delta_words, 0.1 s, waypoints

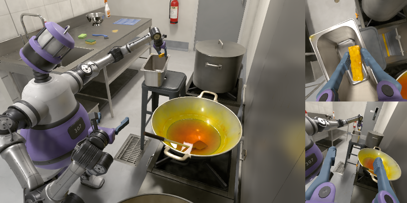R -165 517 619, 19 13 97, 98 5 -20, 100. L 72 616 1512, 27 88 39, 92 -11 -38, 26. Camera 1172, -1 57 82, 100 1 0

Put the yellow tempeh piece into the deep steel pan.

R right 0 L left 14 down 5 away 39 ccw 1 close 2
